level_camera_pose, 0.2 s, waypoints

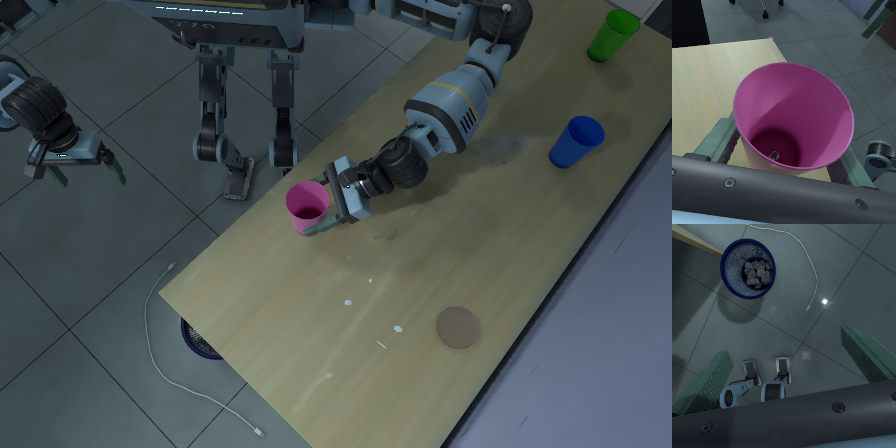R -474 843 452, 3 99 -15, -100 3 -3, 110. L -26 786 362, -82 53 -22, -26 -1 97, 72. Camera 1656, 4 92 39, 100 -4 0
R381711363503599485400503497110 L493696341418553478474499597072

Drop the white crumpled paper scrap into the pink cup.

R374714364501599488400501504110 L493696341418553478474499597071
